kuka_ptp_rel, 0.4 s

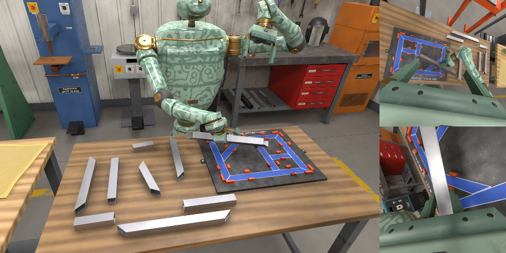R joints 56 -8 -44 52 110 -117 18, 449 97 91, -43 50 -75, 75 -26 -60, 32. L joints 105 58 -55 126 -123 119 27, 407 210 456, 51 -26 -82, -10 -97 24, 110. Torso joints 387. Base. Camera 1311 -283 739, -82 19 -54, 21 98 3

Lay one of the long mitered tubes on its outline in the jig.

R: PTP_REL {A1 -5.71, A2 3.84, A3 7.37, A4 5.37, A5 -8.09, A6 15.08, A7 9.19}
R: GRIP(0.5)
L: PTP_REL {A1 -0.07, A2 0.00, A3 -0.02, A4 0.03, A5 -0.03, A6 -0.05, A7 0.04}
